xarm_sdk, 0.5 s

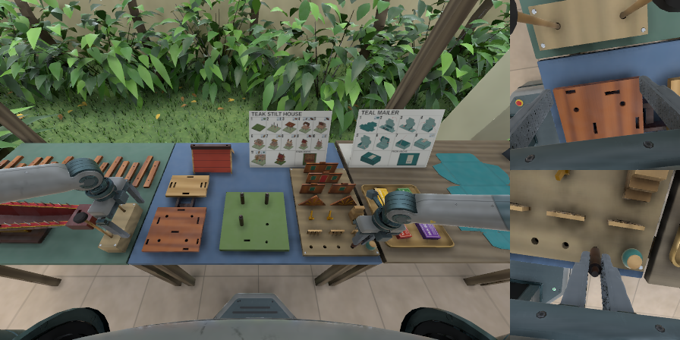R 373 -390 847, 0 0 -100, 1 -100 0, 16. L 445 461 900, 0 0 -100, 100 0 0, 128. Base. Head 0 50. Camera 132 0 1550, 64 0 -77, 0 -100 0
right.set_servo_cartesian([372.8, -389.9, 847.3, -179.9, -0.1, 0.4])
right.set_gripper_position(109)
left.set_servo_cartesian([444.7, 460.7, 899.9, 179.8, -0.1, 90.0])
left.set_gripper_position(850)
base.move(0.0, 0.0, 0.0)
head.move(0.0, 50.0)

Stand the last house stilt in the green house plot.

right.set_servo_cartesian([396.8, -299.6, 893.1, -180.0, -0.1, 0.3])
right.set_gripper_position(0)
left.set_servo_cartesian([444.6, 460.8, 899.8, 179.8, -0.1, 90.0])
